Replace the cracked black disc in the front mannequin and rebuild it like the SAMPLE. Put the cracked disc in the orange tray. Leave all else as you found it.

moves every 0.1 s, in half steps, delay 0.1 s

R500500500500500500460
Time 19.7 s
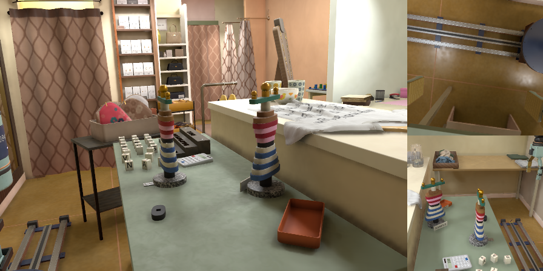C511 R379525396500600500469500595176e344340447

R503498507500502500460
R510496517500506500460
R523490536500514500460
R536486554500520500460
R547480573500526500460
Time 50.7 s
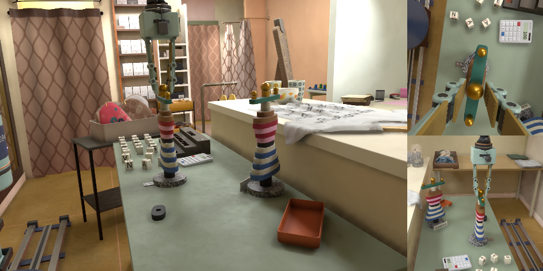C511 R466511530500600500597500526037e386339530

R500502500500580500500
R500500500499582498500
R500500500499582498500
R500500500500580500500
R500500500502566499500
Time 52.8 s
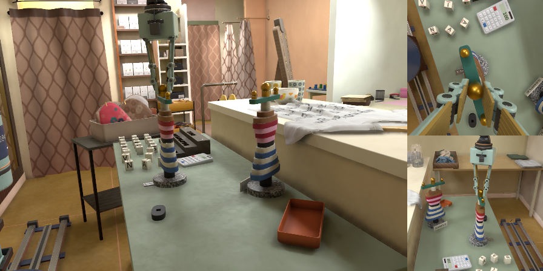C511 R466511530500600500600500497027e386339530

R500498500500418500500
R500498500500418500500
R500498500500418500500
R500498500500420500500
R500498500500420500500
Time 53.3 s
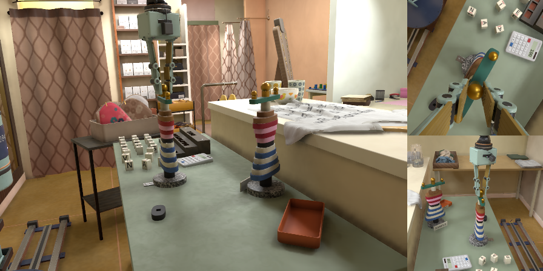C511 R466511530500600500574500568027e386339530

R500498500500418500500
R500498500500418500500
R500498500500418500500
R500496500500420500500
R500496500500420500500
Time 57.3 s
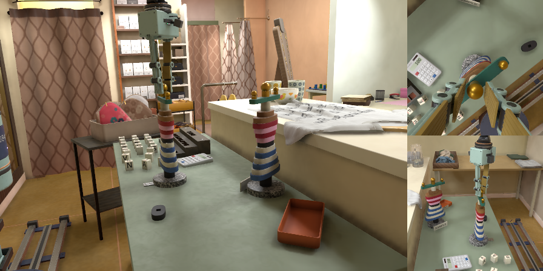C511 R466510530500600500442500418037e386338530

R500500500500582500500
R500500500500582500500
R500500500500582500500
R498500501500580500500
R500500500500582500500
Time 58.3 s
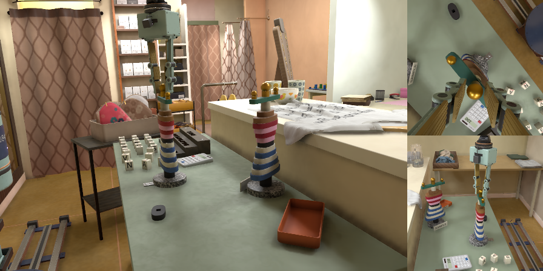C511 R466510530500600500417500556037e386338530

R500500500500582500500
R500500500500582500500
R500500500500582500500
R500500500500582500500
R500502500500580500500
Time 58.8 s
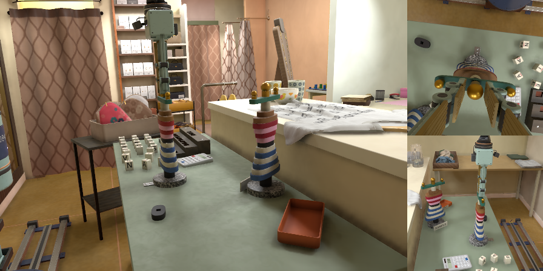C511 R466510530500600500480500598037e386338530

R500502500500580500500
R500500500500580500500
R500500500500582500500
R500500500500582500500
R500500500500582500500
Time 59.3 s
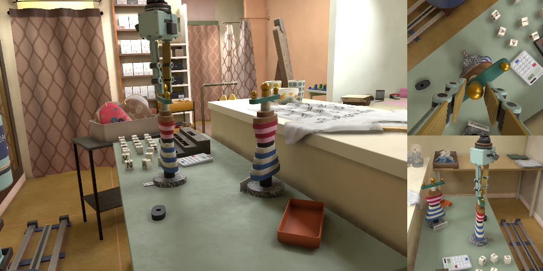C511 R466510530500600500553500585037e386339530

R501500502500582500500
R500500500500580500500
R500500500500580500500
R500500500500582500500
R500500500500582500500
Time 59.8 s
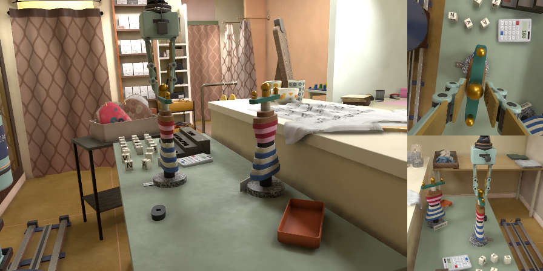C511 R466510530500600500597500524037e386339530

R500502500500580500500
R500500500500580500500
R500500500500582500500
R500500500499574498500
R500500500499544498500
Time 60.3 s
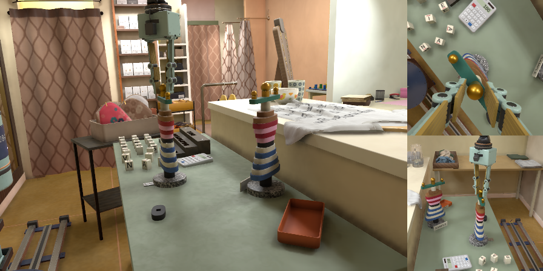C511 R466511530499600500586500449037e386339530

hold
R500500500
R500502500500498500483
hold
hold
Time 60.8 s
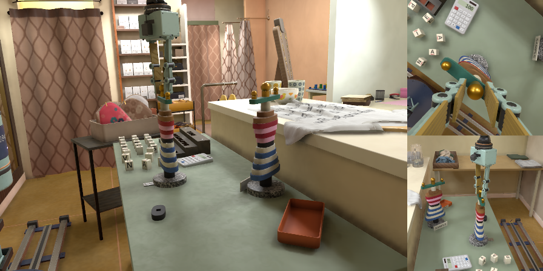C511 R466511530500600500574500433035e386339530

hold
R500498500500492500500
R500498500500462500500
R500498500500434500490
R500498500500420500500
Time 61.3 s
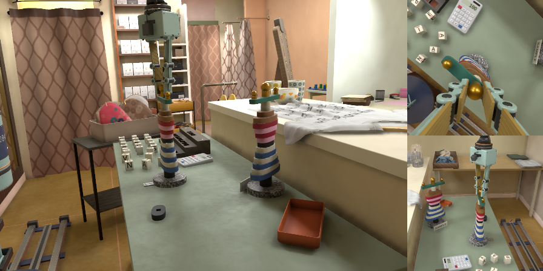C511 R466511530500600500582500443028e386339530

R500498500500418500500
R500498500500418500500
R500498500500418500500
R500498500500418500500
R500498500500420500500
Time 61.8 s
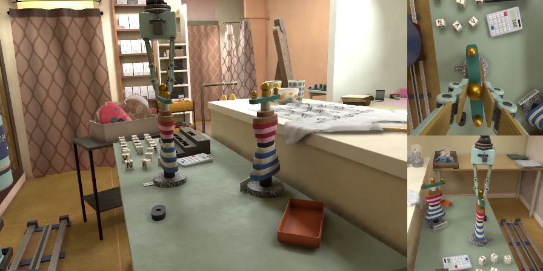C511 R466511530500600500599500516028e386339530

R500496500498420501500
R500496500498420501500
R500496500500418500500
R500496500500418500500
R500496500498418501500
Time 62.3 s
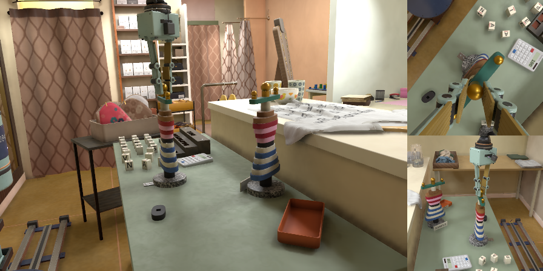C511 R466511530500600500560500580028e386339530

R500496500498418501500
R500496500498418501500
R500496500498418501500
R500496500498418501500
R500494500500418500500
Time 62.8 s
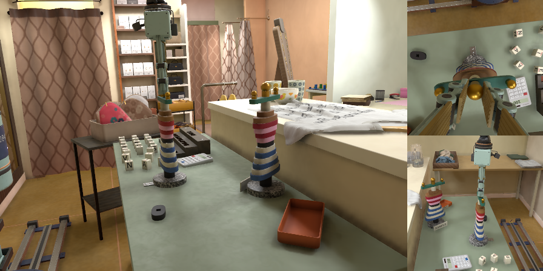C511 R466511530500600500487500599028e386339530

R500494500500418500500
R500494500497420499500
R500494500499420498500
R500494500500418500500
R500494500499418498500
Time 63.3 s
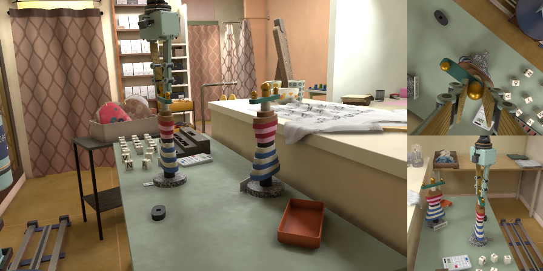C511 R466511530500600500422500563028e386339530

R500494500499420498500
R500494500500420500500
R500494500499418498500
R500494500499418498500
R500494500500418500500
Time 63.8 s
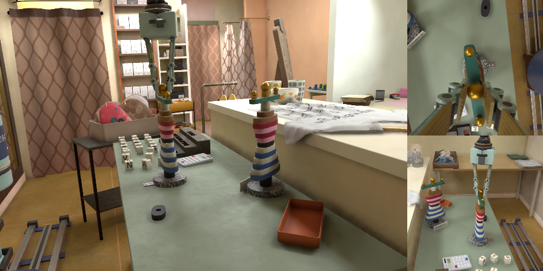C511 R466511530500600500400500490028e386339530

R500492500500418500500
R500492500499418498500
R500492500500420500500
R500492500500420500500
R500492500500418500500
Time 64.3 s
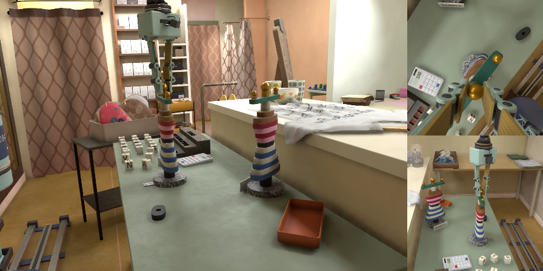C511 R466511530500600500435500424028e386339530

R500492500500430500500
R498494501500464500500
R497500499500490500500
hold
hold
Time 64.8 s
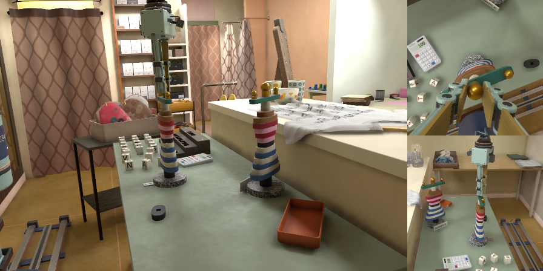C511 R466510530500600500478500403028e386338530

R500486500
R501472502
R501450502500504500500
R505442502500508500500
R515448508500510500500
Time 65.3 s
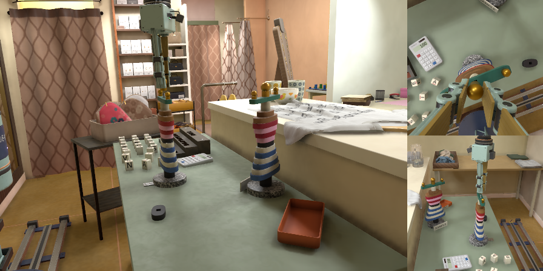C511 R466504530500600500476500403028e382336530

R531472514500512500500
R548512522501514502500
R557548527501514502500
R563574530499514498500
R563584530500514496500
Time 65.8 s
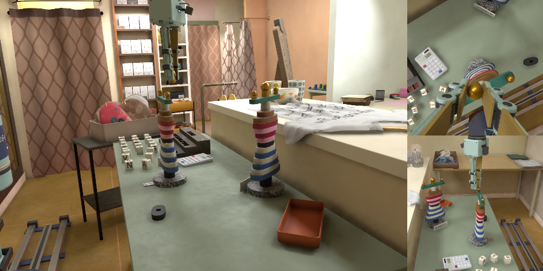C511 R475501534498600500465499406028e387339533

R560588529500514496500
R558592526502514495500
R554596526502514495500
R549598524502514495500
R543600522500514496500
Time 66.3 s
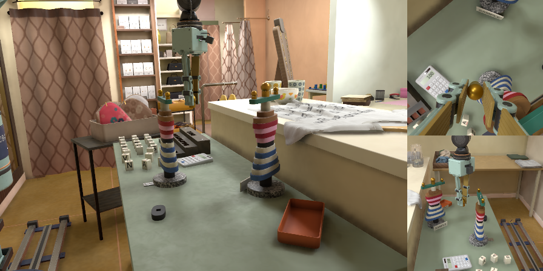C511 R491525542498600500453499412028e408359537

R537604518500514496500
R532604516500514496500
R528606513500514496500
R522608510500514496500
R517610508500514496500
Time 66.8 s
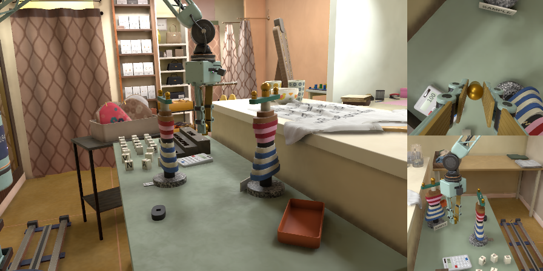C511 R501553547498600499442498419028e424381541

R511610506502514495500
R508608503500512496500
R503592501500508496500
R500572500
R497546499501502497500
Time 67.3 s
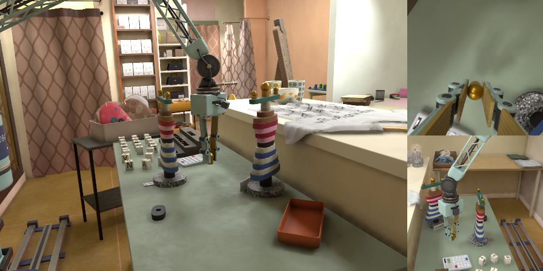C511 R504582548499600500433499426028e435402543

R500528500
R500514500
R500506500
hold
hold
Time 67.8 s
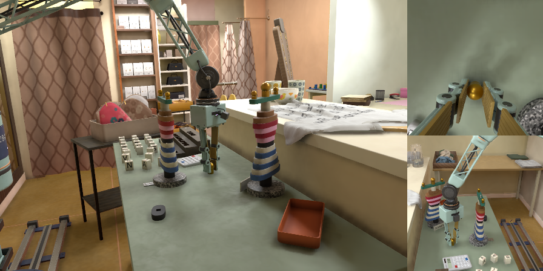C511 R504590548500600500432500427028e437408543

hold
R500500500500500500540
hold
hold
hold
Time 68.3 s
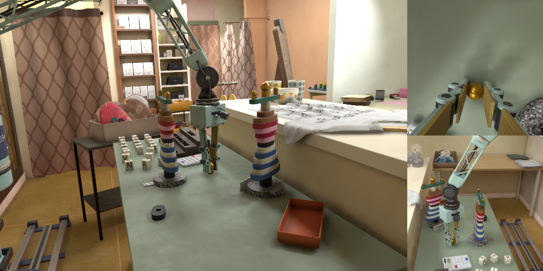C511 R504590548500600500432500427034e437408543

hold
hold
hold
hold
R500494500
R500482500
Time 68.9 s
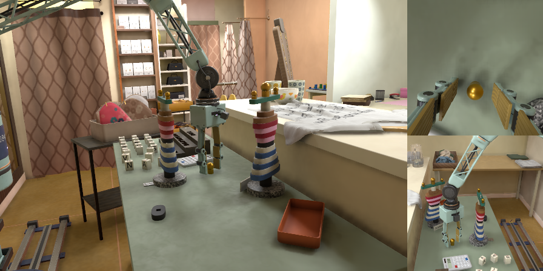C511 R504590548500600500432500427068e437408543

R500460500
R500436500
R500414500500504500500
R500400500500510500500
R500394500499512503500
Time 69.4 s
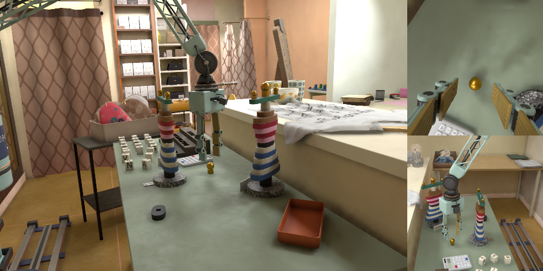C511 R504574548501600500430501428068e433397542

R500396500499512503500
R500394500499512503500
R500394500502514504500
R500394500502514504500
R497396499499514503500
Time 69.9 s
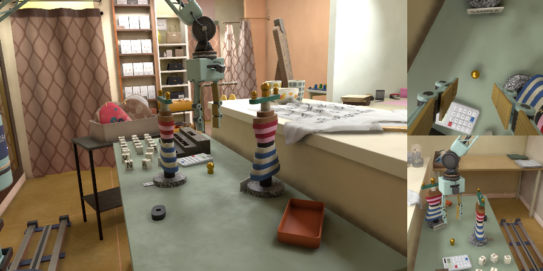C511 R504545548501600500422501437068e422378542

R491394495499514503500
R485396492499514503500
R474400486501516502500
R458406482501518502500
R445418473499518503500
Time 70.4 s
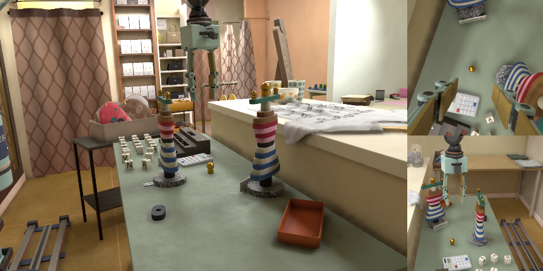C511 R499517546502600500414501449068e408360540

R431430466500518504500
R420446460500518504500
R411462456500518504500
R412478457500516504500
R417490459500514504500
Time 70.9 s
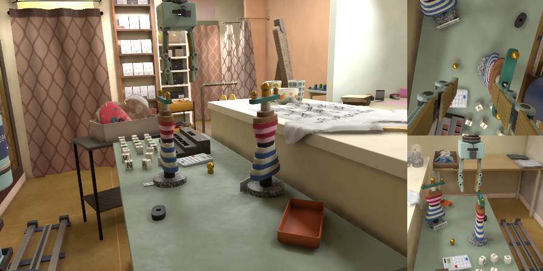C511 R479502536502600500407502464068e390342534

R434498467500510504500
R454502477498506505500
R476502487
hold
R497502499499500503500
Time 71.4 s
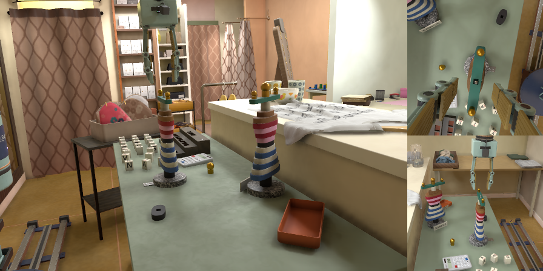C511 R466501530501600500405501470068e380334530

hold
hold
R501512502
R501526502
R500550500
R499570498
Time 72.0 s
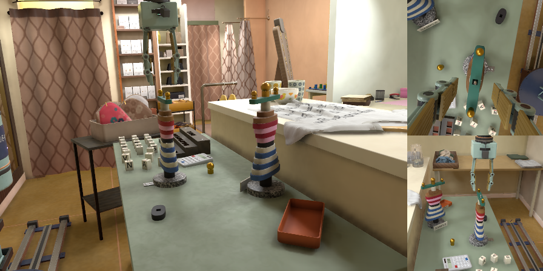C511 R466504530500600500405500470068e382336530

R500588500
R500598500
R500600500
R500600500
R500596500
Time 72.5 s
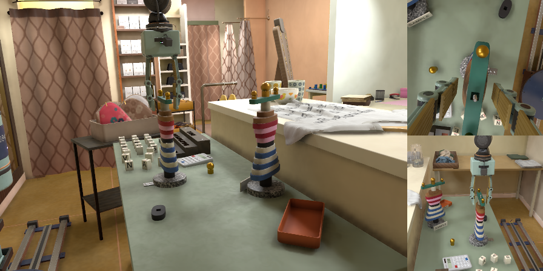C511 R466528530499600500405499470068e397348530

R500590500
R500574500
R500558500
R500536500
R500520500
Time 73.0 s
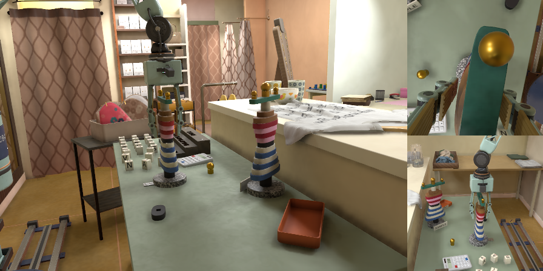C511 R466550530499600500405499470068e410361530

R500510500
R500504500
hold
R498498501500500500460
R500500500500500500460
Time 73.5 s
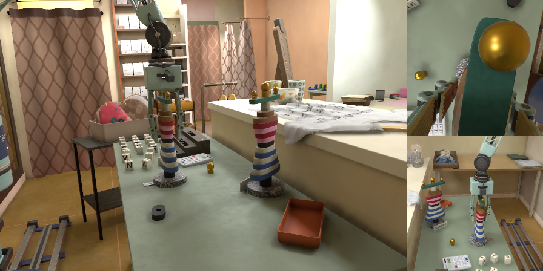C511 R466553530500600500405500470068e412363530

R500500500500500500460
hold
R500500500500500500460
R500500500500500500460
R500502500500500500490
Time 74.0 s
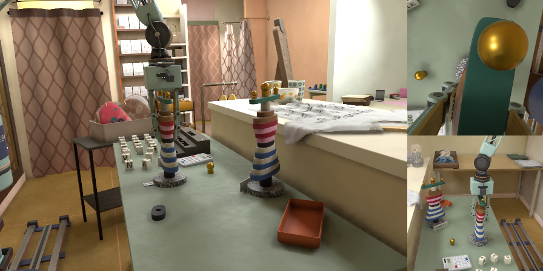C511 R466553530500600500405500470045e411363530

R500502500500500500490
R500502500500500500490
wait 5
R500488500
R500472500
R500444500
R500420500
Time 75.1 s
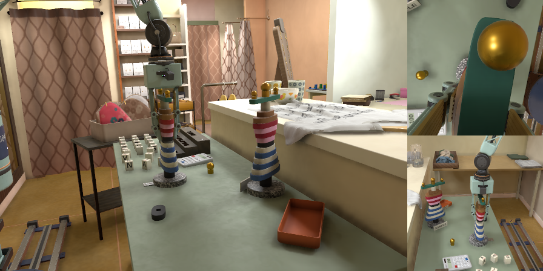C511 R466550530500600500405500470044e410361530

R500402500
R500398500
R500398500
R500398500
R500402500
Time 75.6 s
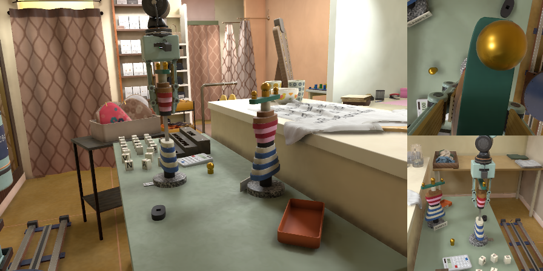C511 R466526530501600500405501470044e395346530

R500410500
R500432500
R500458500
R502484499
hold
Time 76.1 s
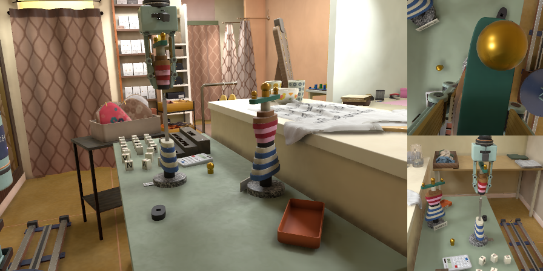C511 R466506530500600500405500470044e383336530

hold
R500498500
hold
hold
R504496494
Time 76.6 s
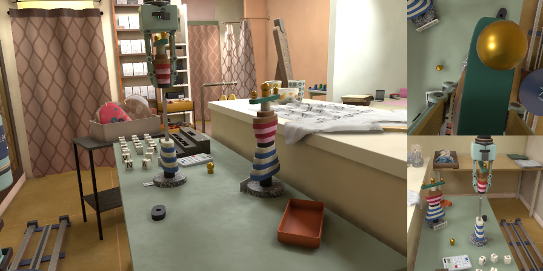C511 R466505530500600500405500470044e383336530

R512492483
R521490466
R532490450
R546490432
R553494420
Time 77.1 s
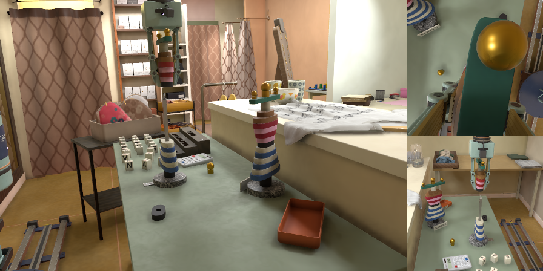C511 R470503523500600500405500470044e385338527

R560502410
R559512409
R558530411
R554546417
R548564427
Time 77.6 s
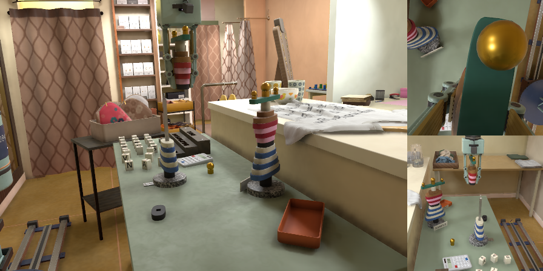C511 R485506500498600501405499470044e395348513

R540578439
R531590453
R523598465
R517604474
R512606483
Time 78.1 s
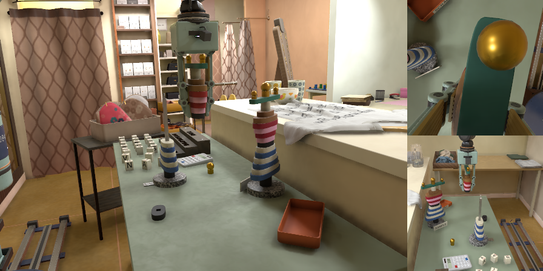C511 R495528485498600501405499470044e410365503

R505608491
R501608497
R501610502
R500610504
R500608504
